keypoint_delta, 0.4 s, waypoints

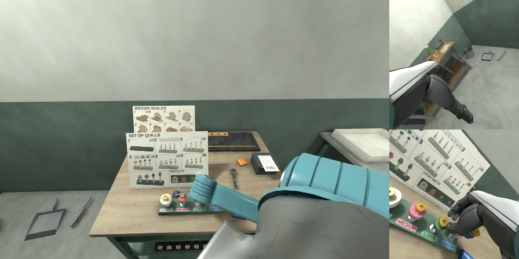R 23 584 346, 0 100 1, 13 -1 99, 14, tips 14 31 124, 23 60 126, 6 60 125. L -540 311 -206, -1 100 1, 97 1 -25, 96, tips 15 12 123, 21 -106 124, 4 -106 125. Base. Head -46 36. Camera 1541, 0 59 81, 100 0 0

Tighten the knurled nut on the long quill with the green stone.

R500500500501500504499500496t505501501i500500500m500500500 L500500500 B500500500 E501500
